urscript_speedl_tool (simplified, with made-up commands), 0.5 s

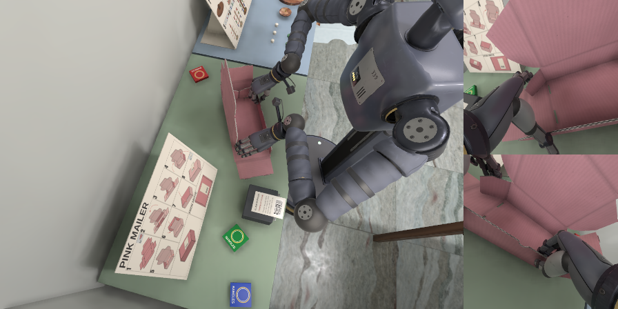R 126 919 643, 0 100 0, -99 0 -16, 0, tips 16 41 123, 22 54 124, 4 55 124, -12 56 123, -28 56 110. L 104 925 447, -6 96 26, 93 -4 36, 96, tips 15 36 106, 22 -129 107, 3 -131 108, -13 -131 104, -30 -123 86. Base. Camera 973, 1 92 39, 100 -1 0

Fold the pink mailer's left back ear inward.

right: speedl(in_tool([0.000, 0.000, 0.000, 0.00, 0.00, 0.00]), a=5)
right: rq_move(173)
right: set_thumb([-0.001, -0.046, 0.005])
right: set_index([0.001, 0.044, 0.004])
right: set_middle([0.000, 0.033, 0.003])
right: set_ring([0.000, 0.037, -0.002])
right: set_little([0.000, 0.038, 0.000])
left: speedl(in_tool([0.001, 0.000, -0.001, 0.00, 0.00, 0.00]), a=5)
left: rq_move(0)
left: set_thumb([0.000, 0.000, 0.000])
left: set_index([0.000, 0.000, 0.000])
left: set_middle([0.000, 0.000, 0.000])
left: set_ring([0.000, 0.000, 0.000])
left: set_little([0.000, 0.000, 0.000])
set_base([0.000, 0.000, 0.000])
